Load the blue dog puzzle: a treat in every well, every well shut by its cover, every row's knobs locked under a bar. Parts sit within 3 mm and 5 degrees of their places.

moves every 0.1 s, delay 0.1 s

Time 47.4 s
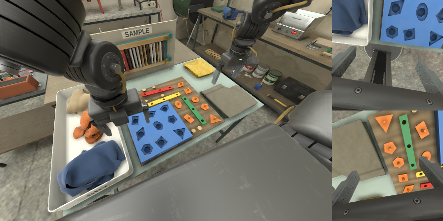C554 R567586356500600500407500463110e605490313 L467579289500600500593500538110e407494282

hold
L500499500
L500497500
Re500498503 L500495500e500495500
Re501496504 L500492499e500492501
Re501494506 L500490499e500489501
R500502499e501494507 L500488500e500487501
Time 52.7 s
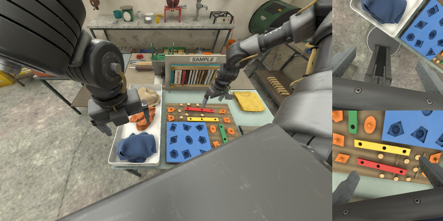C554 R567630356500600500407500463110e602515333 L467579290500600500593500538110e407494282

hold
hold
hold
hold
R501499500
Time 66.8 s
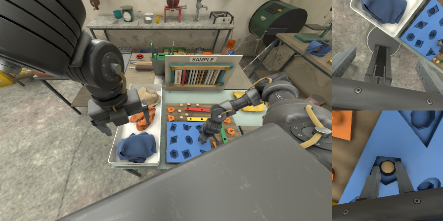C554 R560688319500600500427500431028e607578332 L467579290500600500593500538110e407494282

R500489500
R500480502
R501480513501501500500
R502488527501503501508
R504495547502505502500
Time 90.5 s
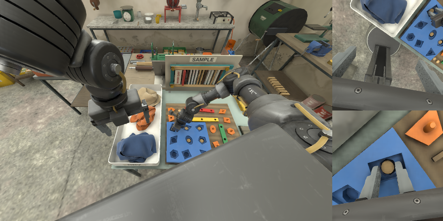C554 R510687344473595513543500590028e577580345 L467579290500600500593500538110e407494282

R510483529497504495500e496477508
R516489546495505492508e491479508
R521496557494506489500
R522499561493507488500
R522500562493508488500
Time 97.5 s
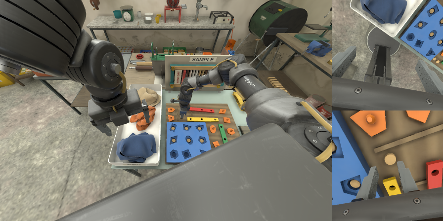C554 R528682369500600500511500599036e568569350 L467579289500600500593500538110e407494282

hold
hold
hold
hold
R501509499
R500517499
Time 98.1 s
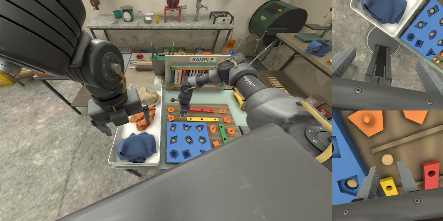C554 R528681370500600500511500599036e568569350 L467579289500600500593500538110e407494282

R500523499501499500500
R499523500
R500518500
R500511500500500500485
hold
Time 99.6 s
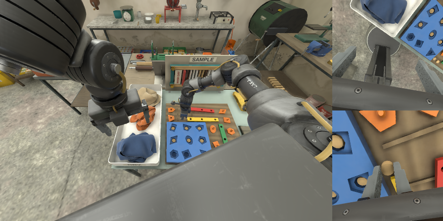C554 R528681360500600501515499599023e572569350 L467579290500600500593500538110e407494282

R502500436499508500500
R502501435500509500500
R501501437500508500500
R501501436499508500500
R502500435499508500500
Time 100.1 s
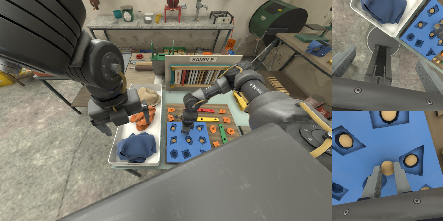C554 R529681329500600501528499596023e576575347 L467579290500600500593500538110e407494282

R502500437500509500500
R502500439500508500500e471525495
R501500452500507500500
R501500466
R500501482499503500500
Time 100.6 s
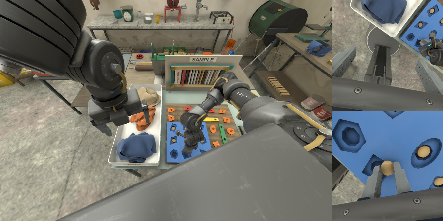C554 R530681300500600501541500591023e566587345 L467579290500600500593500538110e407494282

hold
hold
hold
hold
R500507500500499499500
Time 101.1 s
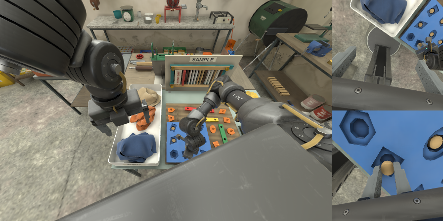C554 R530681295499600500543500590023e563589344 L467579289500600500593500538110e407494282

R500515500
R500517500
R501514501
R500510500
R500506500501500500505
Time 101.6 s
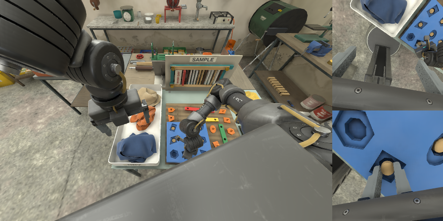C554 R530687296501600500542500591023e565593342 L467579289500600500593500538110e407494282

hold
R500500499500500500500
R500500499
R500498500
R500489500
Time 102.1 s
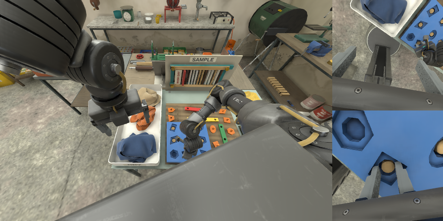C554 R530688296500600500542500591028e566594342 L467579290500600500593500538110e407494282

R502480500
R511481499500499500500
R523488497500498500508
R541495496500497500500e557500489
R556498495500496500500e583499477
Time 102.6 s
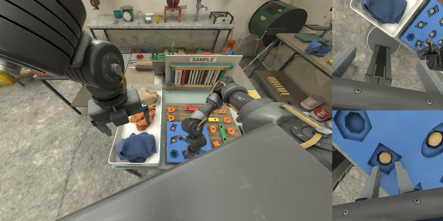C554 R535682295500600500541500591028e569590343 L467579290500600500593500538110e408494282

R565500494500495500500e600492465
R565500493500495500500e601481456
R563500493500495500500e595472447
R563499493500495500500e585464442
R563499494500495500500e573459442
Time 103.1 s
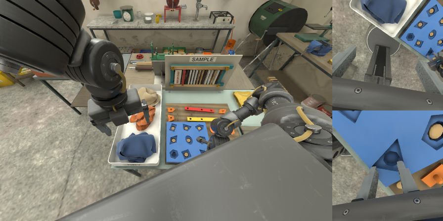C554 R562682292500600500534500594036e611584326 L467579289500600500593500538110e406494282

R560499495501495501500e555459448
R549499496501496501500
R535500498500497501500
R516500499500498500500
hold
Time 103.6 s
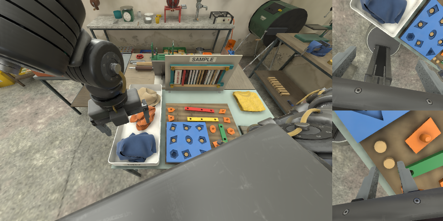C554 R589681290500600500528500596036e636567305 L467579290500600500593500538110e407494282

hold
hold
hold
hold
R500508500
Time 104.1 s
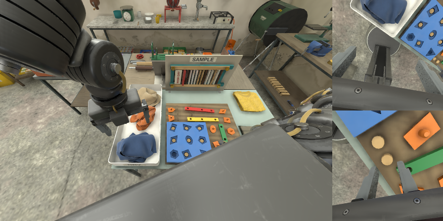C554 R590681290501600500527499596036e637567304 L467579290500600500593500538110e407494282

R500517500
R499523499
R500523500
R500518499
R500511500500500501500
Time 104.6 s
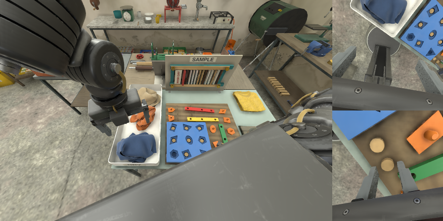C554 R590689290500600500527500596036e634572306 L467579289500600500593500538110e407494282

R500505499
hold
hold
R500499500500500500485
hold
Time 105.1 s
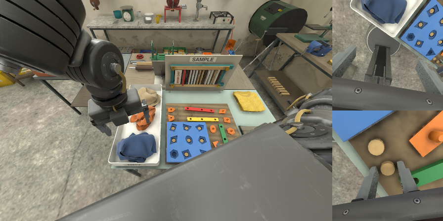C554 R590692290500600500527500596036e633574306 L467579290500600500593500538110e407494282

hold
hold
R500498500
R499488500
R498477501
R489472502
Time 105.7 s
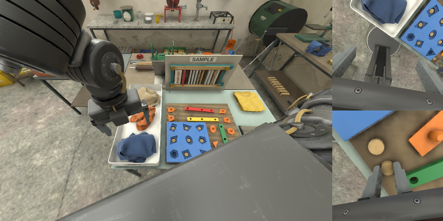C554 R590690290499600500527500596023e634573306 L467579289500600500593500538110e407494282

R478474504
R463484507
R453494509e465525538
R446500511500499499500e452534548
R448500511500499499500e444532548
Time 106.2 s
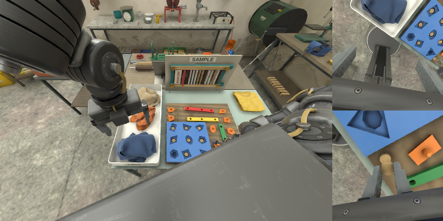C554 R578681292499600500527500596023e629574312 L467579290500600500593500538110e407494283

R458500508e451524538
R472500505
R487500502
R495500500
hold
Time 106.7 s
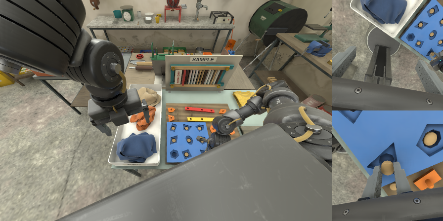C554 R561681295500600500526500596023e610584328 L467579289500600500593500538110e407494282

hold
hold
R500508498
R500516497
R501518497
